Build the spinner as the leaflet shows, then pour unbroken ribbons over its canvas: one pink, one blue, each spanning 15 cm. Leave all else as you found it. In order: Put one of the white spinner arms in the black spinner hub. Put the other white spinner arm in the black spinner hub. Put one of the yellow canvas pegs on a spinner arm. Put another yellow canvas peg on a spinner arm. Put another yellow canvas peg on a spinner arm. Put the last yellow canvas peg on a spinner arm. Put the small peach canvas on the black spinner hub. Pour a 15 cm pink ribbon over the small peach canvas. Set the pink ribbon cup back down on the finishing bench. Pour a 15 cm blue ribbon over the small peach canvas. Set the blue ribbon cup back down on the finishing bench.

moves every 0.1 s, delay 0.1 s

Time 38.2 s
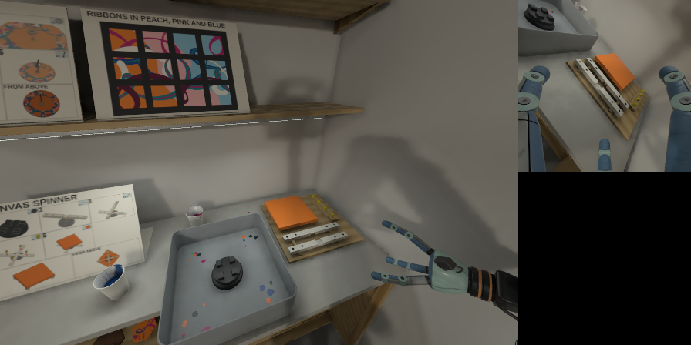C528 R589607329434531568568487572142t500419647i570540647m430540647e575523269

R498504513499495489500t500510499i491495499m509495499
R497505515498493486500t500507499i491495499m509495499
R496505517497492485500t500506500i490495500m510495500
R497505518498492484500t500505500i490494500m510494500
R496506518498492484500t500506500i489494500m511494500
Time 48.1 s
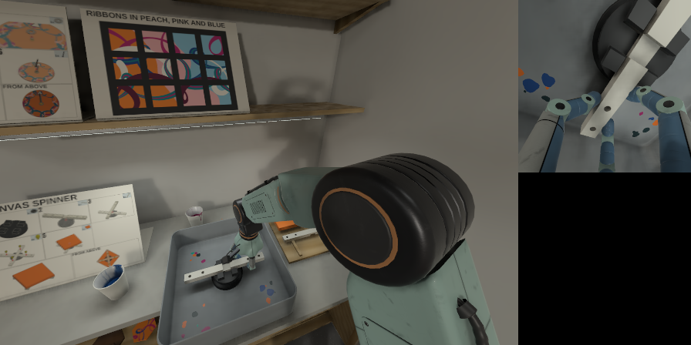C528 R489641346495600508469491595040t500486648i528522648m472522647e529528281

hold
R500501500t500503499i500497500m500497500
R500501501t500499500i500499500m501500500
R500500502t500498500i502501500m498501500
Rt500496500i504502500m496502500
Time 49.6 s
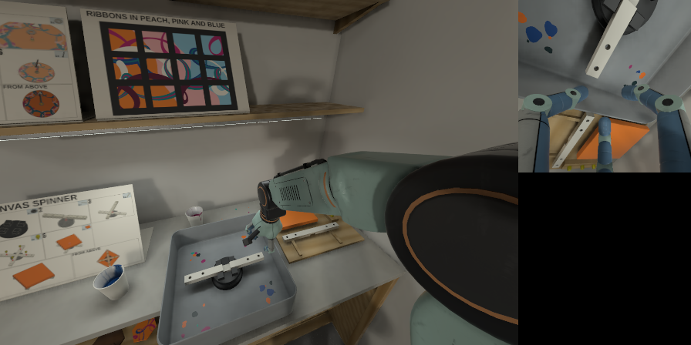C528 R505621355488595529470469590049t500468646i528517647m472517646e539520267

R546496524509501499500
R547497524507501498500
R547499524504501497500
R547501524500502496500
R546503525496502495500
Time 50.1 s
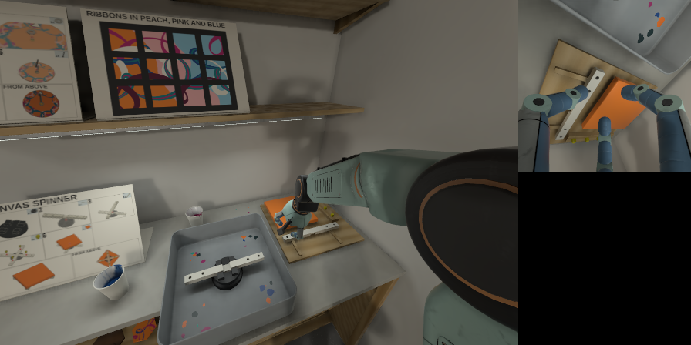C528 R533619370491591540471460587049t500468646i528516647m472516646e544520269

R546504526493502495500
R546507525490501495500
R546510525488501496500
R544515525486501497500
R543518524485501498500
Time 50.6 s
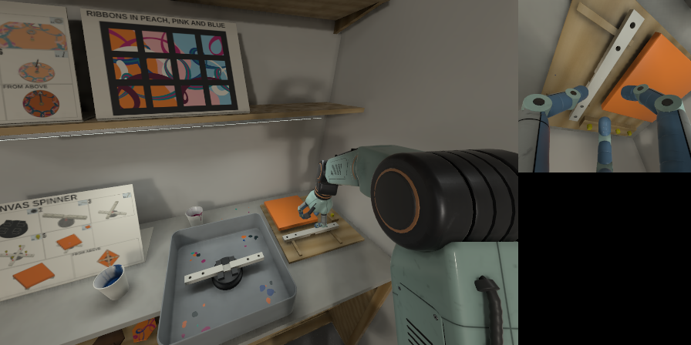C528 R555622382498597523470477593049t500468646i528516647m472516646e548527284

R541519523486501498500
R536519520487501499500
R524521514491500499500
R512520507496500499500
R504511502
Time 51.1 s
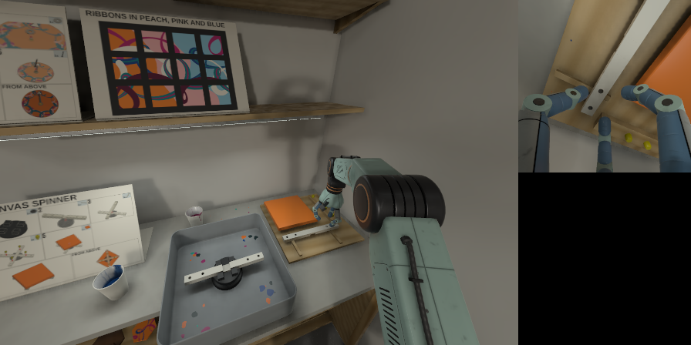C528 R573633391500600500470499595049t500468646i528516647m472516646e557547307

hold
R499501500
hold
hold
hold
R501510501500499500500
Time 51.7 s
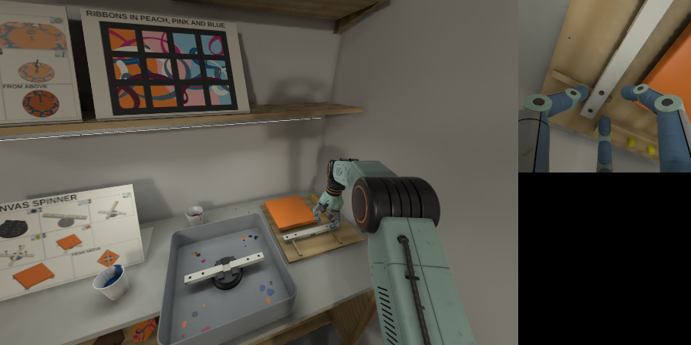C528 R574635391500600500471500596049t500468646i528516647m472516646e558549309

R501519502499499500500
R500521501
R500516500
R500509500
hold
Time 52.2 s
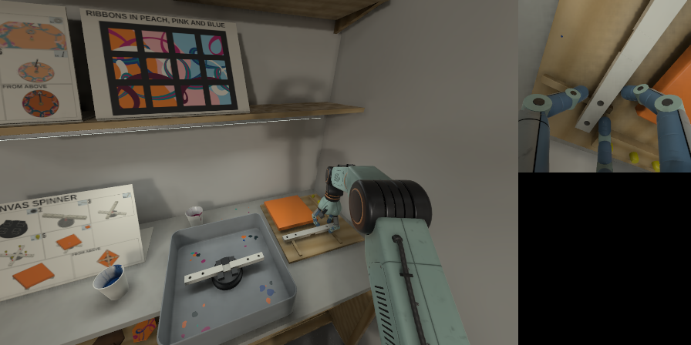C528 R574644392500600499470501595049t500468646i528516647m472516646e558552312

hold
hold
Rt500504502
hold
Rt500504502
Rt500504501
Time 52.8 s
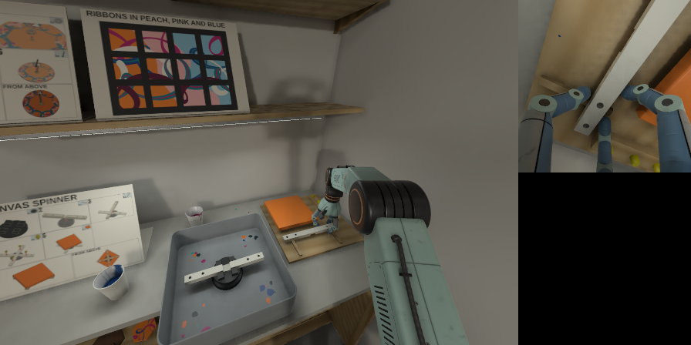C528 R574644392500600500470500595047t500471648i528516647m472516646e558552312

Rt500504501
Rt500504501
Rt500505501
Rt500506500
Rt500508499
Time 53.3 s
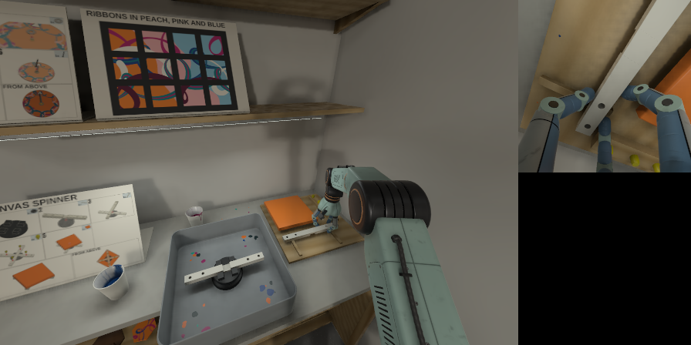C528 R574644392500600500470500595042t500477650i528516647m472516646e558552312

Rt500509498
Rt500510497
Rt500512496
Rt500513494
Rt500514494
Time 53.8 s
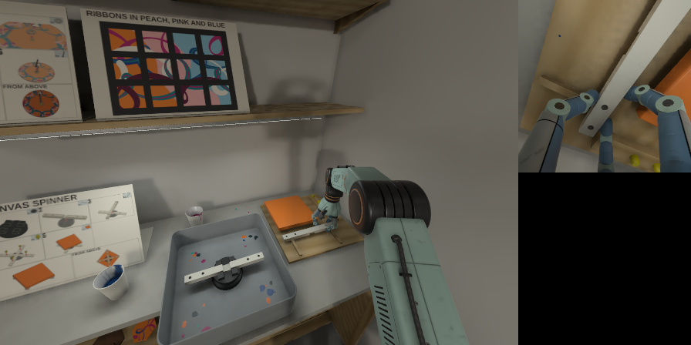C528 R574644392500600500470500595040t500484649i528519647m472520647e558552312

Rt500514493
hold
hold
R500490500
R500479500
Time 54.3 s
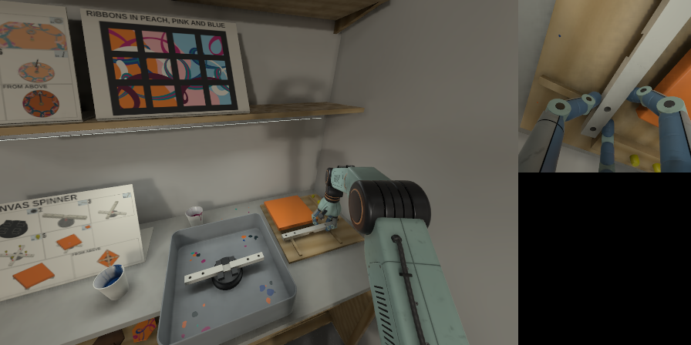C528 R574643392500600500470500595041t500487648i528522647m472522647e558552312

R498470498501501500500
R495464496503502501500
R487460490507504502500
R479459484511507503500
R472465478512510504500
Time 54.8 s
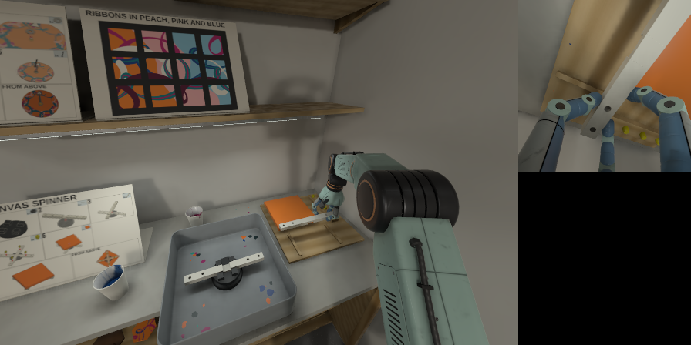C528 R569623388498599510476490597041t500487647i528522647m472522647e555538299

R469472477511512504500
R468483477509514503500
R468492477507515503500
R467496476507516503500
R467497476506516503500
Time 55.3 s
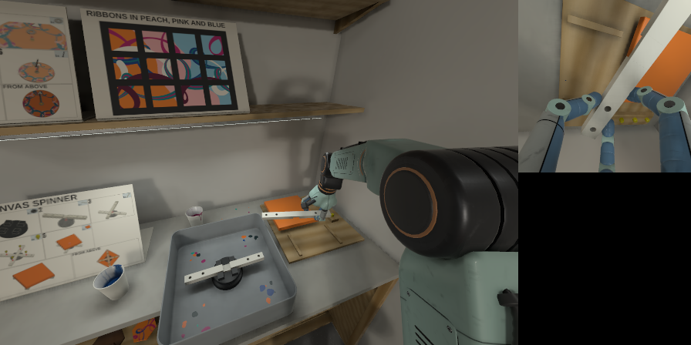C528 R551614376499596528504472596041t500487647i528522647m472522647e547523277

R467498476506516504500
R467498477505516504500
R466498476504517504500
R465499476503517504500
R465499476501517505500
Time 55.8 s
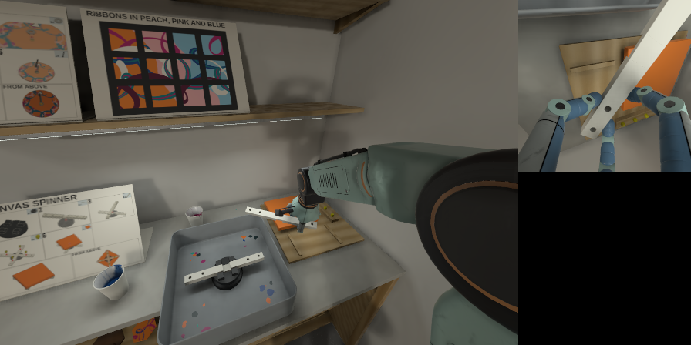C528 R533614363504593537535464587041t500487647i528522647m472522647e544518263

R465500476499517506500
R467501477497517506500
R467501478496516507500
R467501478495516507500
R468502478494515507500
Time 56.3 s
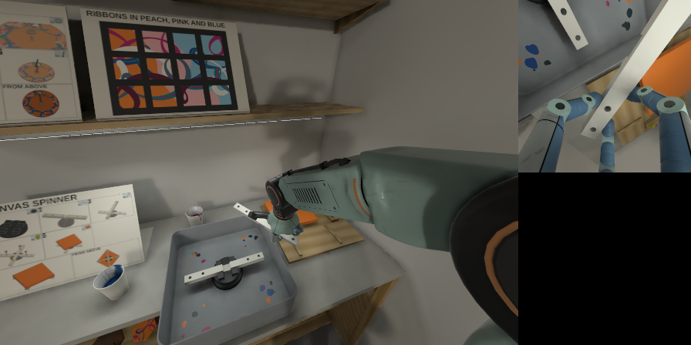C528 R514614350504595530564474573041t500487647i528522647m472522647e543517259

R469502479494515507500
R468502478494516508500
R466505477494516507500
R464508476493515505500
R462513474493515503500
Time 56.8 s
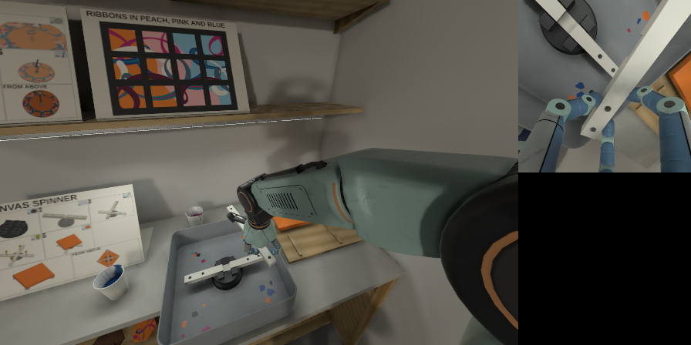C528 R496617337501598518584489553041t500487647i528522647m472522647e540518261

R462517474493514501500
R463518476494513499500
R467519478494511499500
R475520483496508500500
R484520489497505500500
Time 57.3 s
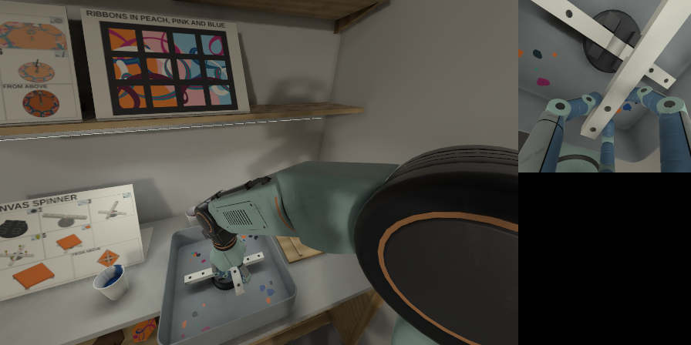C528 R479626324505600507594493534041t500487647i528522647m472522647e532521267

R493520495
R498519498
R500511500
R500503500
hold
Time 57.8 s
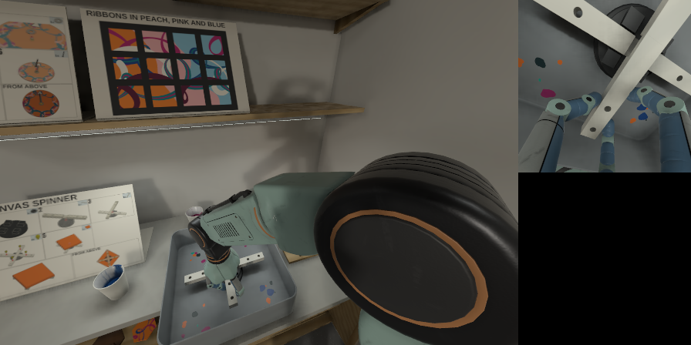C528 R476634322506600505595493532041t500487647i528522647m472522647e527524271

hold
R502501500500500502500
R503504500500499504500
R502507500500499504500
R501509500
R500507500
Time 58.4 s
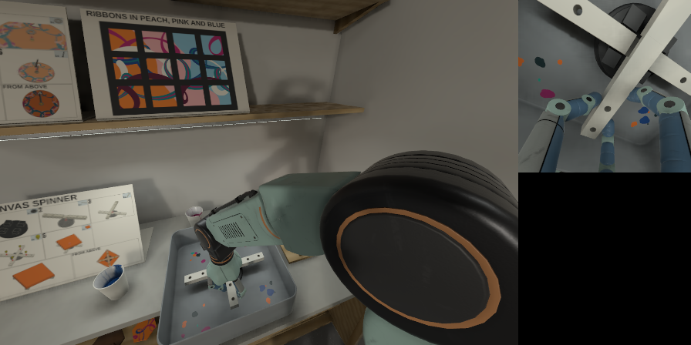C528 R476637322501600505595498533041t500487647i528522647m472522647e527524271

hold
hold
hold
R500500499501499500500
hold
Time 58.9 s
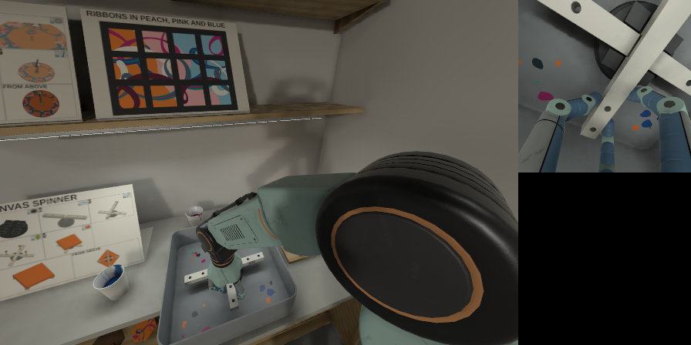C528 R476638322501600505594498533041t500487647i528522647m472522647e527524272

R500502500
R500504500500500500500
R500505500
R500505500
hold
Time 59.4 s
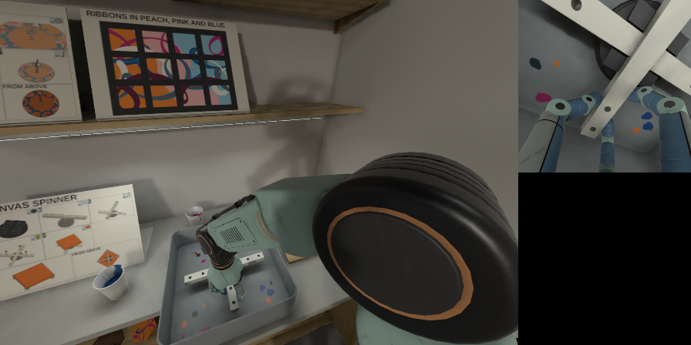C528 R476640322501600505594497534041t500487647i528523647m472522647e527524272

hold
hold
R500500500t500503500i500497500m500497500
R501500500t500501500i499500500m500500501
Rt500498500i502501500m498501500
Rt500497499i504502500m496502500
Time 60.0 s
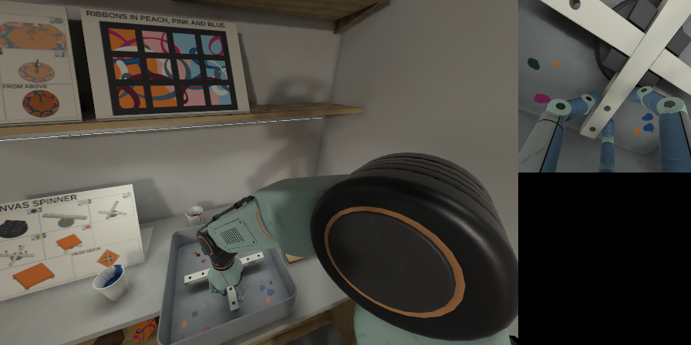C528 R476640322501600505594497533042t500486648i528523648m472523647e527525272

Rt500485498i510503499m490503499
Rt500479498i509500499m490501499
Rt500485499i503497499m495498499
Rt500494500i499495500m502495500
Ri498495500
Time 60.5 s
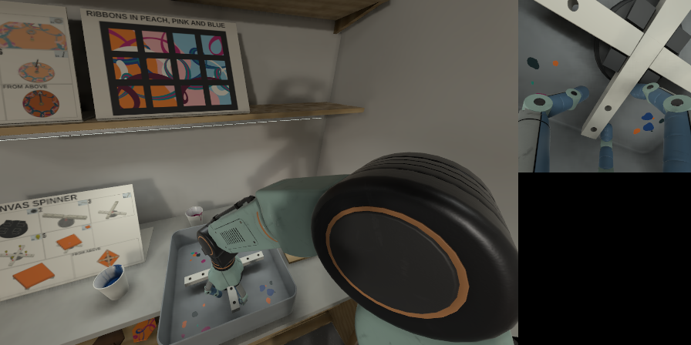C528 R476640322501600506594497533065t500466646i536523646m462524646e527525272

Ri498495500m505496500
Rt500501500i499496500m506496500
Rm506496500
Rm504497500
hold
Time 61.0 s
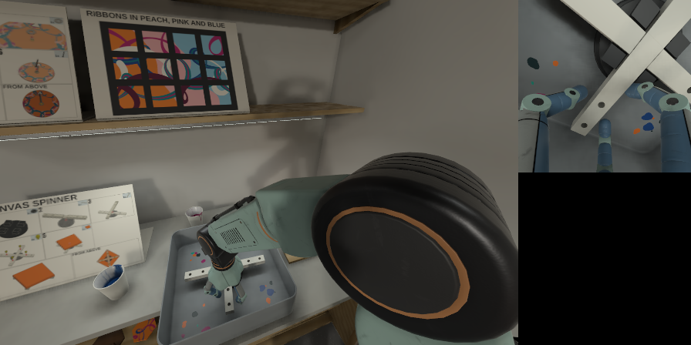C528 R476640322501600506594497533054t500467646i533518647m470518646e527525272

R500500501
R501500501i501500500
Ri502500500
R501500500i502501500
R501496500i502501500
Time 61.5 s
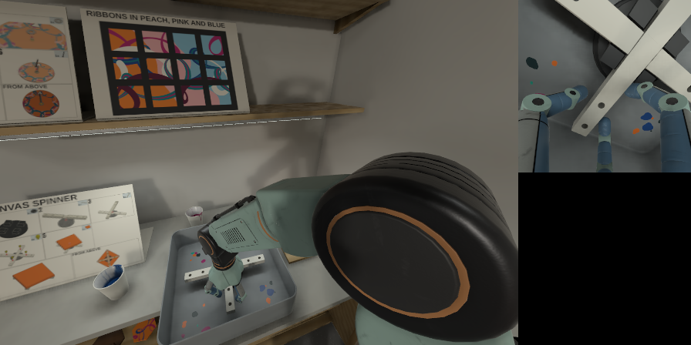C528 R477640322501600506594497533053t500467646i533518646m471517646e527524272

R501488500i502501500
R500479500502500501500i499500500
R500472500503500502500i495498500
R500467500503500503500i494498500
R500464500503500503500
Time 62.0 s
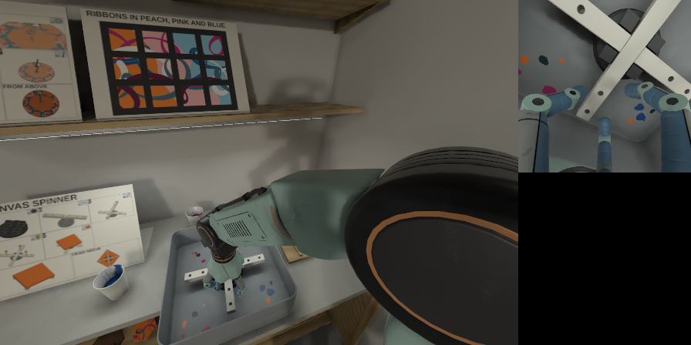C528 R477630322499600509594498533052t500467646i532518646m471517646e531522268

R500466500503500502500i498499500
R500472500503500502500
R500481500
hold
hold
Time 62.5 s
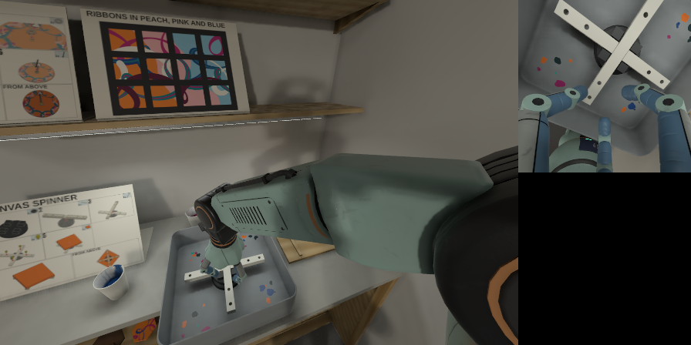C528 R477615323495599513594501533050t500467646i529517646m471517646e538518260

hold
R500500500
B502498500
B508493500
B515485501
B522478501
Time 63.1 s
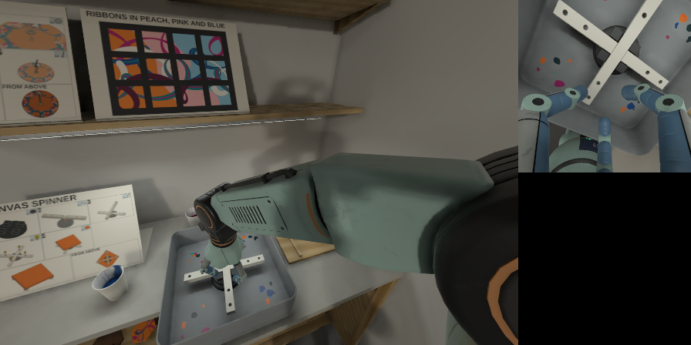C528 R477615323495599513594500533050t500467646i529517646m471517646e539518261

B528473501
B532470501
B534468501
B534468501
B531471501
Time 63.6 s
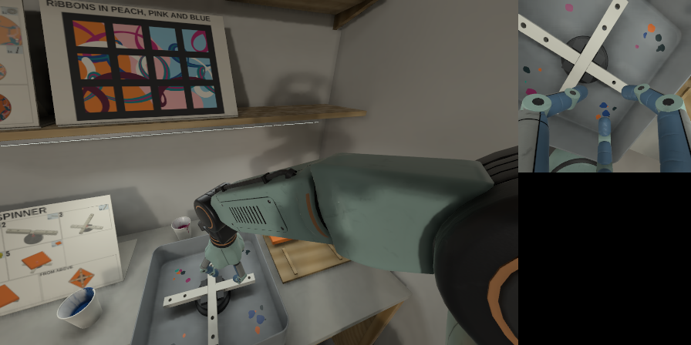C528 R477615322495599513594500533050t500467646i529517646m471517646e539518262

B526475501
B520480501
B513487500
B506495500
hold
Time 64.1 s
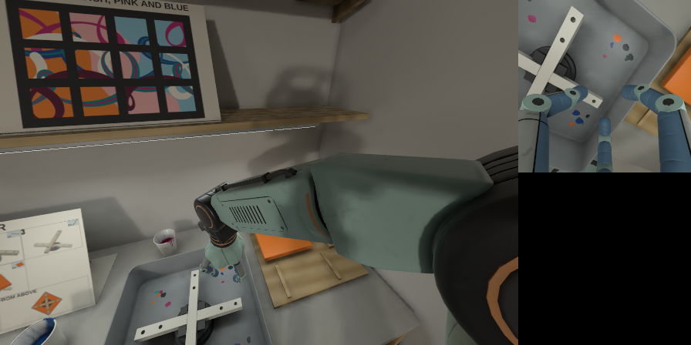C528 R477615322495599513594501533050t500467646i529517646m471517646e538518260

hold
hold
hold
hold
hold
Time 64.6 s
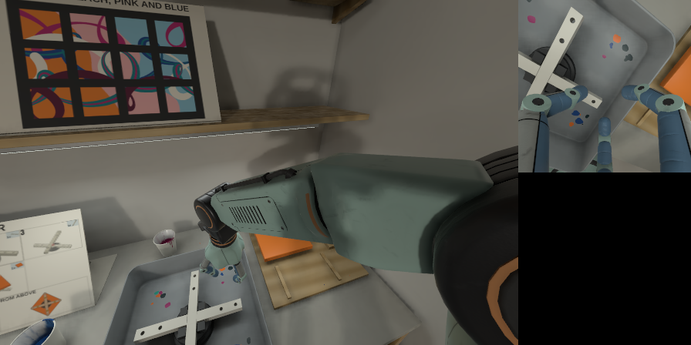C528 R477615323495599513594500533050t500467646i529517646m471517646e538518260

R510502504503500502500t500510500i491495500m509495500
R522504510506500503500t500504499i495497499m505497499
R533506515509500505500t500515495i481489492m519489492
R540508518512500506500t500504500i496498500m504498500
R544507520512500505500t500501502
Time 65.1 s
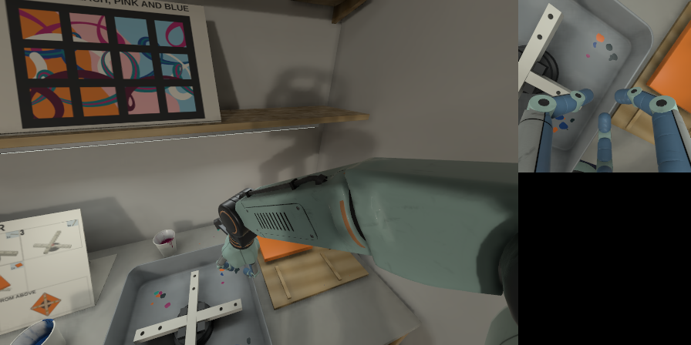C528 R487618328489597523594503534024t500478644i516510643m484510643e543516256

R546505522511501504500t500499501i500500502m500500502
R547502523510501501500t500514494i482490491m518490491
R548500523509501499500t500505498i495497498m505497498
R547498523507501498500t500496502i506503503m494503503
R547498523504502497500
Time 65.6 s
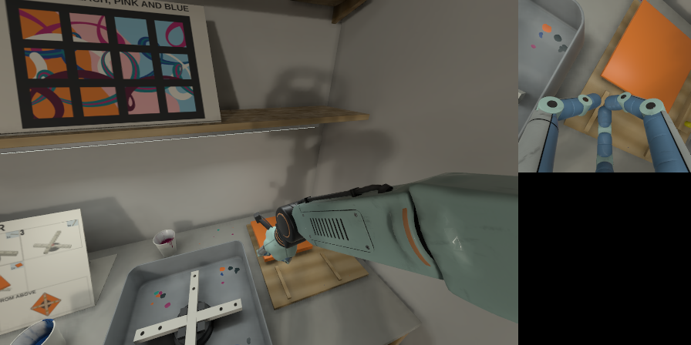C528 R513619341485590541594501533008t500485643i509505642m491505642e547515248

R547499524501502496500
R547501525498502495500
R547502525494502494500
R547504525491501494500
R547507525489501494500
